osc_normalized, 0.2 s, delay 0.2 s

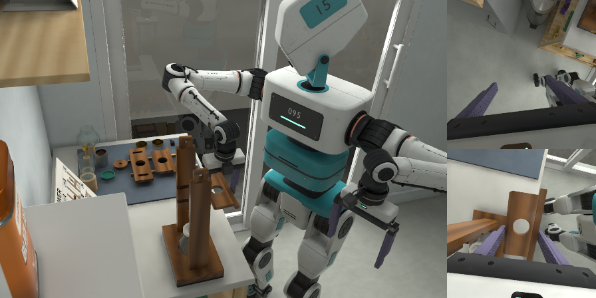R 352 -109 164, -5 -11 -99, -92 39 1, 83. L 329 369 267, 0 0 -100, 0 -100 0, 128. Base. Camera 1129 646 1042, -60 -58 -54, -72 69 5

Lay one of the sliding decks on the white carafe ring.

[0.181, 0.178, 0.039, 0.039, -0.019, -0.039, -0.14, 0.000, 0.000, 0.000, 0.000, 0.000, 0.000, -1.00, 0.000, 0.000, 0.000]
